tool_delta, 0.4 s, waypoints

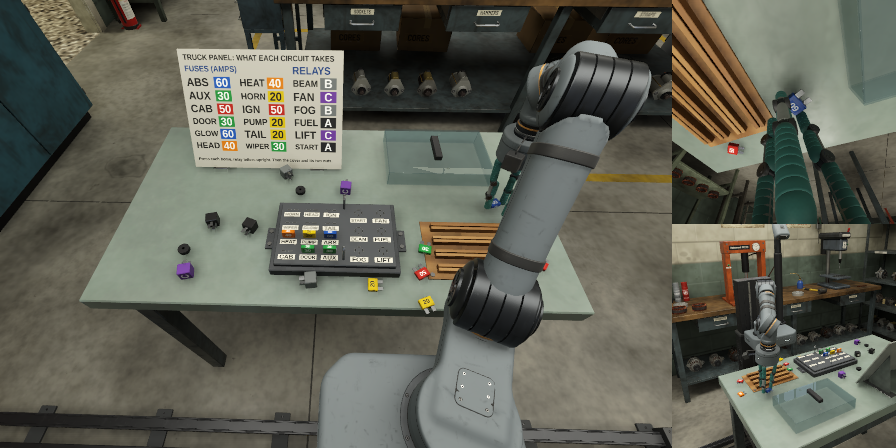R 408 609 507, 5 99 -13, -30 14 94, 35. Base. Head 2 54. Camera 646, 0 81 59, 100 0 0

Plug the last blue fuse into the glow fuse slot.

R649486431519507510497 B500500500 E499500
